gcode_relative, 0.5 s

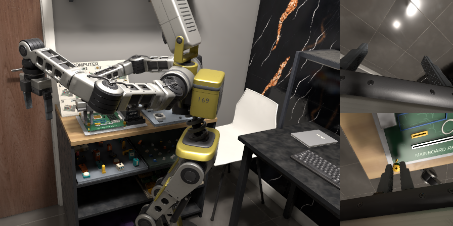R 506 -10 67, 0 0 -100, -74 -68 0, 15. L 432 444 332, 0 0 -100, -92 38 0, 110. Base. Camera -227 1270 798, 22 -88 -41, -96 -27 7

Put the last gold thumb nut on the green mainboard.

T1 G91 G1 X0.1 Y-0.1 Z-13.4 A0.0 B0.0 C0.0 S10.0
